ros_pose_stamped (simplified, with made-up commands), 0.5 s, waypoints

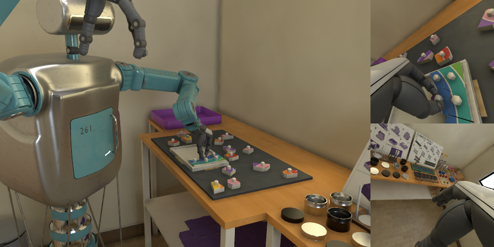R 467 -322 474, 0 0 -100, 100 0 0, 96, tips 15 -12 123, 21 106 124, 4 106 125. L 385 338 49, -1 1 -100, -25 -97 -1, 5, tips 15 -33 124, 16 -61 126, 7 -45 63. Base. Camera 810 -779 496, -40 88 -26, 91 41 0
right_pose: {position: {x: 0.4672, y: -0.3221, z: 0.4744}, orientation: {x: -0.707, y: -0.707, z: 0.000, w: 0.000}}
right_gripper: {position: 0.0960}
right_thumb: {thumb_x: 0.0150, thumb_y: -0.0120, thumb_z: 0.1231}
right_index: {index_x: 0.0212, index_y: 0.1056, index_z: 0.1243}
right_middle: {middle_x: 0.0040, middle_y: 0.1063, middle_z: 0.1253}
left_pose: {position: {x: 0.3847, y: 0.3381, z: 0.0492}, orientation: {x: -0.992, y: 0.124, z: 0.007, w: 0.006}}
left_gripper: {position: 0.0051}
left_thumb: {thumb_x: 0.0151, thumb_y: -0.0326, thumb_z: 0.1245}
left_index: {index_x: 0.0158, index_y: -0.0605, index_z: 0.1255}
left_middle: {middle_x: 0.0066, middle_y: -0.0449, middle_z: 0.0627}
base: {forward: 0.0000, left: 0.0000, turn_left: 0.000}

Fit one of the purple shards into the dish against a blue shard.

left_pose: {position: {x: 0.3927, y: 0.3601, z: 0.0736}, orientation: {x: -0.994, y: 0.108, z: 0.006, w: 0.002}}
left_gripper: {position: 0.0167}
left_thumb: {thumb_x: 0.0151, thumb_y: -0.0244, thumb_z: 0.1245}
left_index: {index_x: 0.0148, index_y: -0.0688, index_z: 0.1255}
left_middle: {middle_x: 0.0066, middle_y: -0.0437, middle_z: 0.0709}
